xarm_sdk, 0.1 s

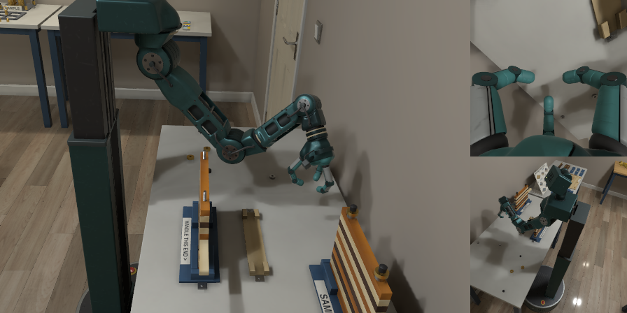R 538 -166 130, 0 1 -100, -46 89 0, 50, tips 0 -33 138, 29 17 138, -29 17 138. Base. Camera 197 -1271 864, 8 86 -50, 100 -6 6
arm.set_servo_cartesian([538.4, -165.6, 130.0, 179.7, 0.3, -152.8])
arm.set_gripper_position(287)
arm.move_thumb(0.0, -33.2, 138.1)
arm.move_index(28.7, 16.6, 137.7)
arm.move_middle(-29.0, 16.7, 138.2)
base.move(0.0, 0.0, 0.0)

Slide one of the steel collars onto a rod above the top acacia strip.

arm.set_servo_cartesian([546.4, -139.7, 126.7, 179.7, 0.3, -150.7])
arm.set_gripper_position(290)
arm.move_thumb(0.0, -33.4, 138.4)
arm.move_index(29.2, 16.3, 137.8)
arm.move_middle(-29.2, 16.8, 137.7)
base.move(0.2, 0.0, 0.1)
